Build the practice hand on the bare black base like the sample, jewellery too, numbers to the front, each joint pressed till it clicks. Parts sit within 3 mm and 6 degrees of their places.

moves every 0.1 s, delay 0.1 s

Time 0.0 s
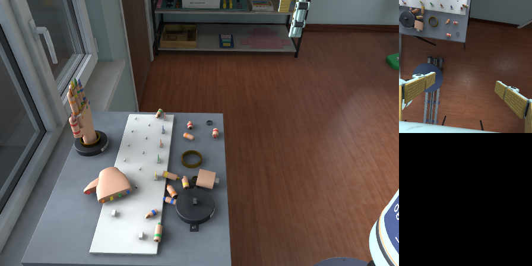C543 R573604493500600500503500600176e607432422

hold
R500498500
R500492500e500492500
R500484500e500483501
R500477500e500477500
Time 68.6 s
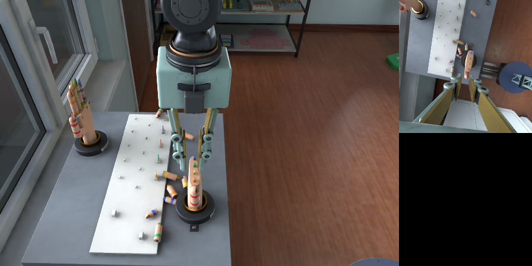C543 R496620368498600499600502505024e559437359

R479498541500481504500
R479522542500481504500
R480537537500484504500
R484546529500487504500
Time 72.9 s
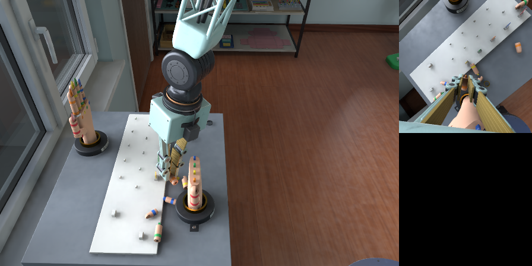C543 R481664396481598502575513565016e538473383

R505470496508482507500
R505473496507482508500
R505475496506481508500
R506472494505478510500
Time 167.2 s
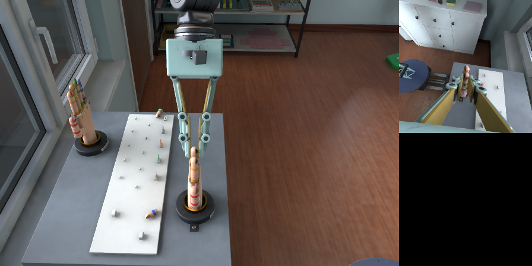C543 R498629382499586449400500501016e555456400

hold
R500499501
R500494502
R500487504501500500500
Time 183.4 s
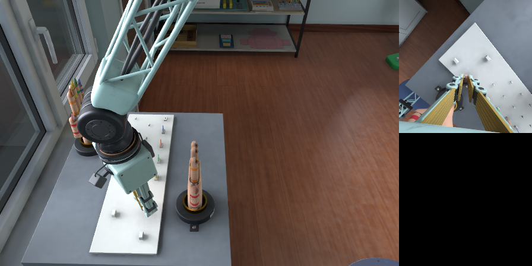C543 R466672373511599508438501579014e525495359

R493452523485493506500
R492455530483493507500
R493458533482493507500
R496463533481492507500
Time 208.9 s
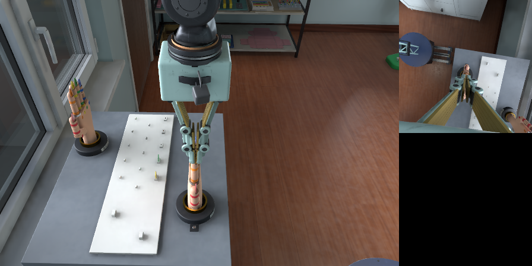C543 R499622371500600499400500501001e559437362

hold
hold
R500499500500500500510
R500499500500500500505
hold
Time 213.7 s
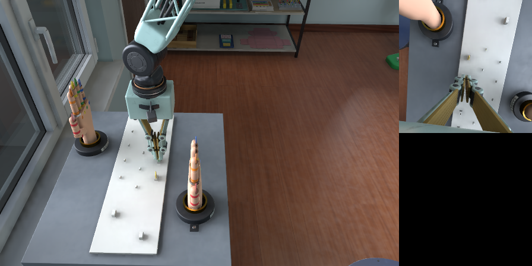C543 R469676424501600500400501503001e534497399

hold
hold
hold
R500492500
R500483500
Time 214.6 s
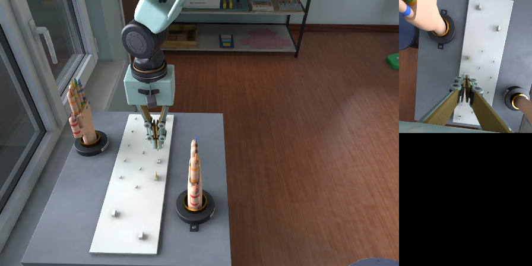C543 R470661423500600501400500503001e537486398

R510443486
R514444482
R518447477
R521450473499499498500
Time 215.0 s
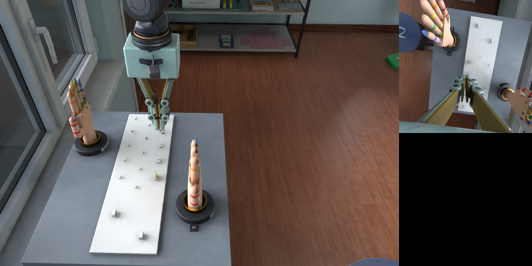C543 R475637417499600501400499503001e546465392

R525455469
R527459465
R530465461
R532471459
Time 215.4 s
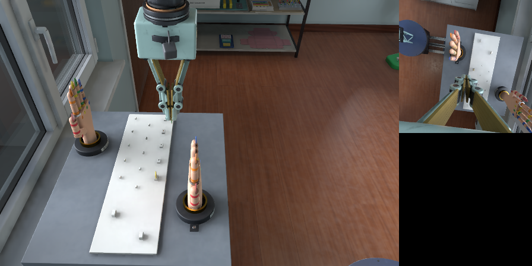C543 R485618403498600501400498502001e557445382

R531482460499499498500
R528492464
R520503475
R512509485
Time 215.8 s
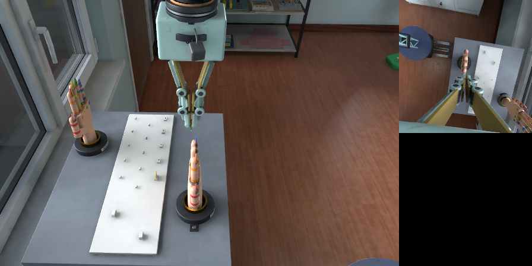C543 R497612387499600502400499501001e565432371

R505511493
R502509497
R501505500
hold
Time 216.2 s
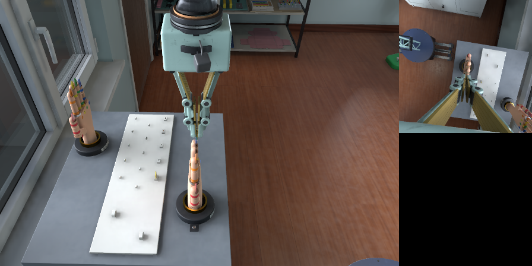C543 R499615384500600500400500501001e564433370

hold
hold
hold
R500504500
R499507500500499500500
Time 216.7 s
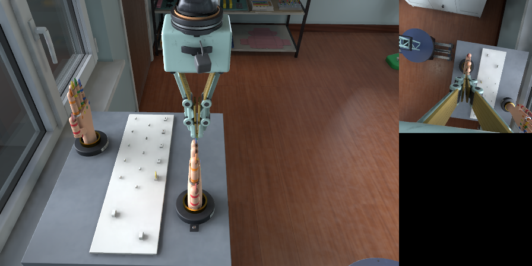C543 R500616384500600500400500501001e564433370

R499509500
R499506500
R499504500
R498504500
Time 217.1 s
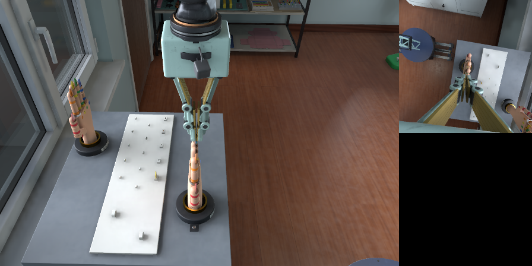C543 R499619384501600500400501500001e562435370

R499505500
R500506500
R500504500
hold
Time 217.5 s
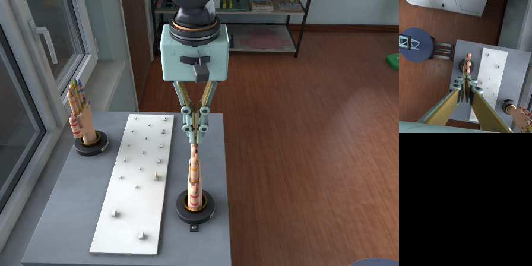C543 R499621384500600500400500500001e561437371

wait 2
R500501500
R500503500
R500506500
R500508500
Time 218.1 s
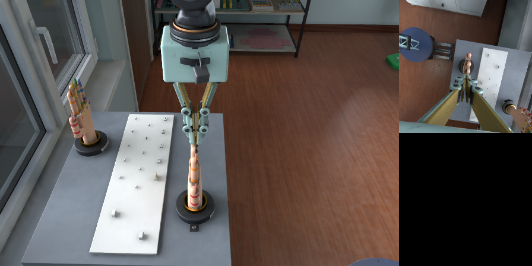C543 R499621384500600500400500500001e560437371

R500509500
R500511500
hold
hold
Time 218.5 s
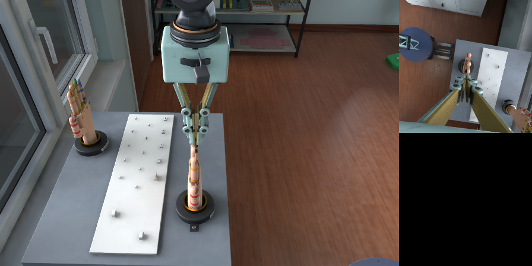C543 R499621384500600500400500500001e560437371

R500507500
R500503500
R500501500
R500499500
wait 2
R500499500500500500510
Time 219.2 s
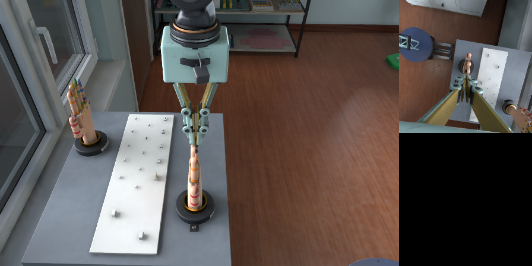C543 R499621384500600500400500500001e560437371

R500499500500500500505
hold
hold
hold
hold
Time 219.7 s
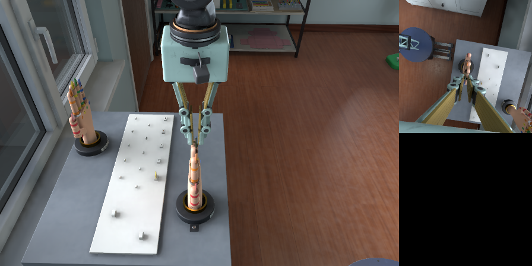C543 R499621384500600500400500500011e561437371

R500497500
R500490500
R495483504
R485480511
R474490519500501500503
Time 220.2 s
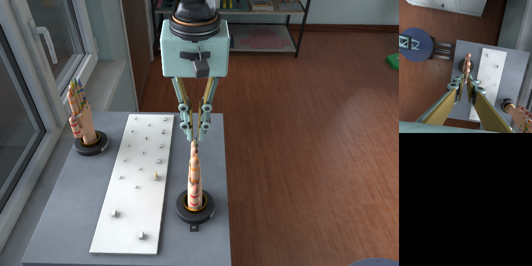C543 R498617385500600500400500500011e563435370

R464509525
R461528526
R464540525500500501500
R470545522
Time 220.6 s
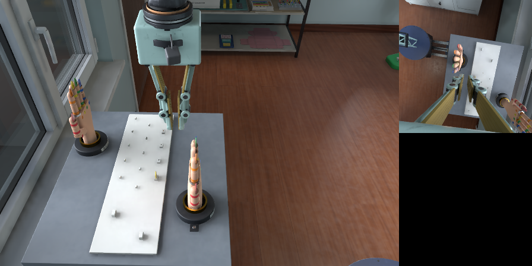C543 R485619394501600500400501501014e556443376

R474549519500500503500
R478553515
R483555512
R487554509
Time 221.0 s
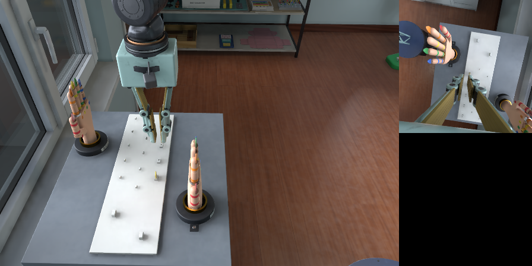C543 R474639403501600498400502501014e544463383

R491552507
R495544504
R497533501
R499523500
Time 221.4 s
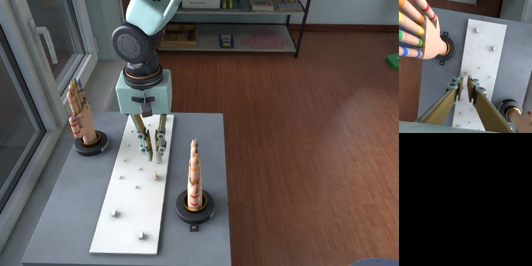C543 R469660406501600499400501501014e536480387

R500518500
R500514500
R500507500
R500501500
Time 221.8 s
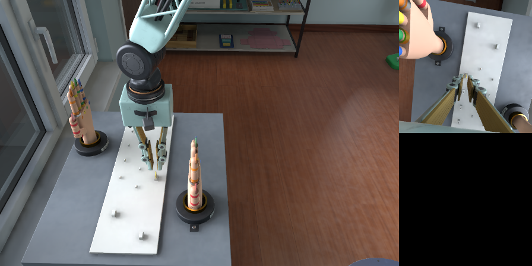C543 R469668406500600499400500501014e534487388

hold
hold
R500507500500501500500
R499513499
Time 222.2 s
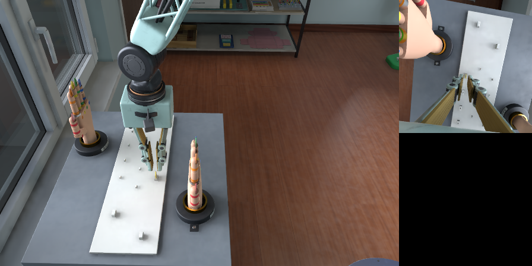C543 R469669406499600499400499501014e534487388

R499516499501501500500
R499514500501501500500
R500510500
R500507500
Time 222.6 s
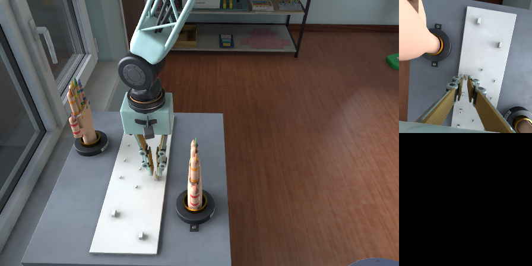C543 R469674406500600500400500503014e532491388

R500503500
R500501500
R500501500500500500486
hold
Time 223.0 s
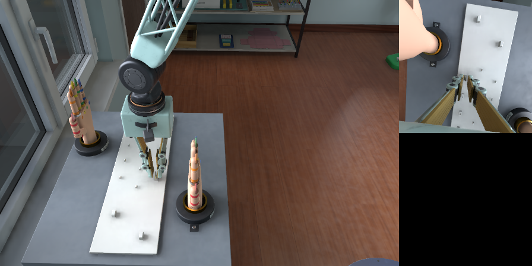C543 R469676406499600500400499503014e531493388

hold
hold
hold
hold
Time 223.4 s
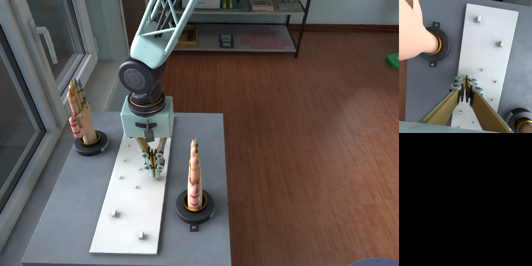C543 R469676406499600500400499503001e531493388

R500493500
R501484500
R501469500
R501458499
R504448496
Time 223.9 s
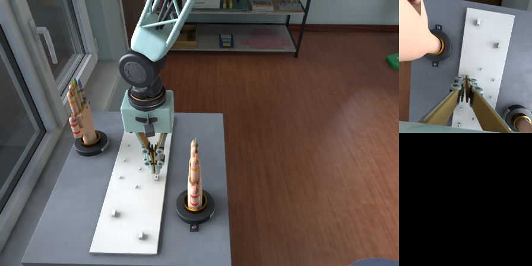C543 R469670406498600500400498503001e533487387

R506444494
R510443491
R512444489
R516447486
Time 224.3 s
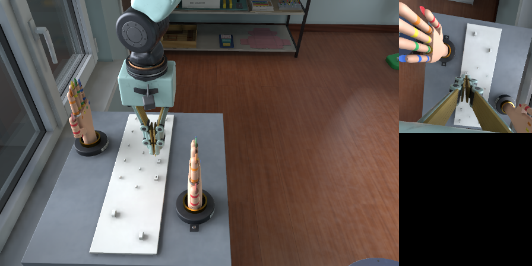C543 R472647403498600501400498503001e541468384

R520449482
R524452478499499498500
R527455475
R531460472
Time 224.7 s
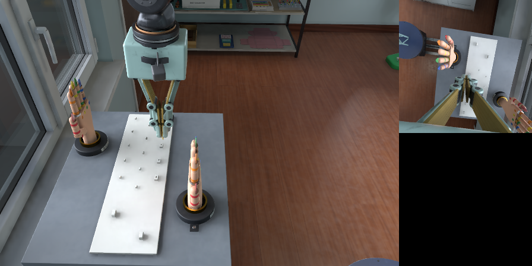C543 R480625396497600501400497503001e553448377

R534467470
R534479470
R530491473499499497500
R521502481
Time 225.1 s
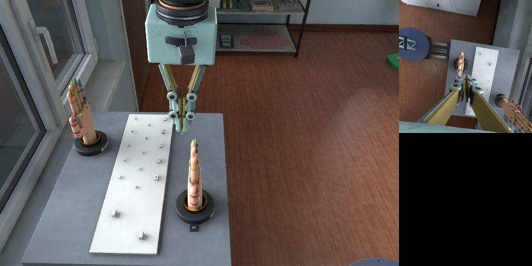C543 R493611384497600501400497502001e565432369

R512509489
R505511495
R501508498
R500504500
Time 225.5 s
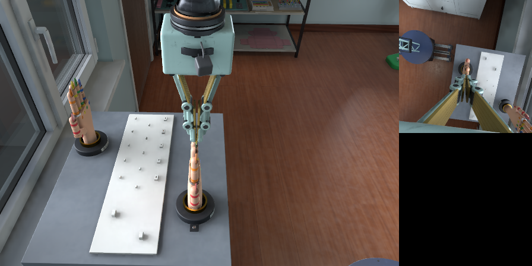C543 R499613378500600500400500501001e565431366

hold
hold
hold
R500503500501500500500
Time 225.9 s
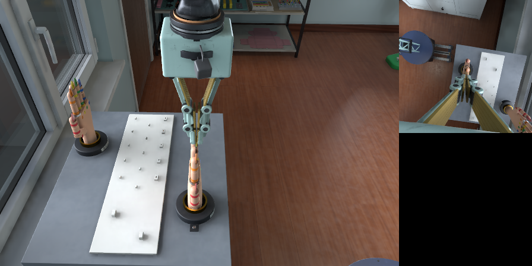C543 R499614378500600500400500501001e564432366

R500507500
R500508500
R499507500
R498505500
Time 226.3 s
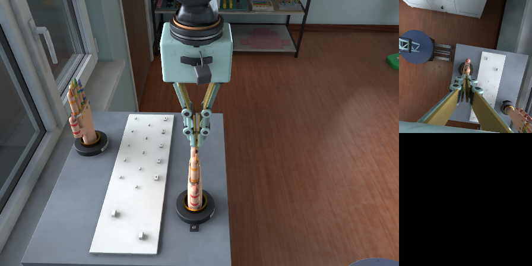C543 R499617378500600501400500502001e563433366

R498504500
R499504500
R500505500
hold
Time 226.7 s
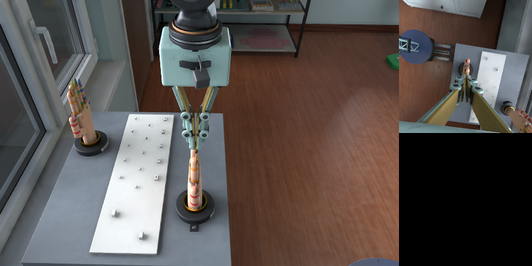C543 R499619378500600501400500501001e561435366

R500504500
hold
hold
R500500500
R500497500
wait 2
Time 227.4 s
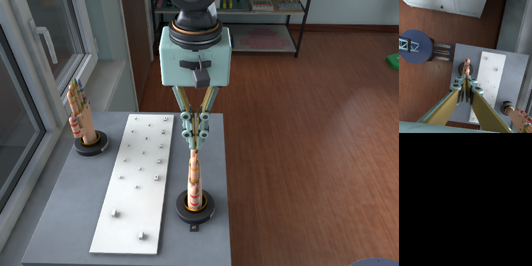C543 R499618378500600501400500501001e562434366

R499501499
R500503499
R500504500
R500505500
